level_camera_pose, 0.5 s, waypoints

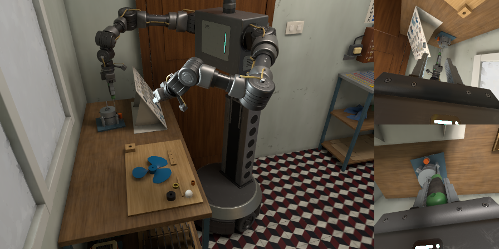R -429 616 1390, 0 100 0, 37 1 -93, 33. L -125 515 1069, -45 62 64, -82 0 -57, 40. Base. Camera 842, -1 52 86, 100 2 0
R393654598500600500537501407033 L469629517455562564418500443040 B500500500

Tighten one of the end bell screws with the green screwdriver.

R392652598500600500572500431020 L468629517455562565418500443040
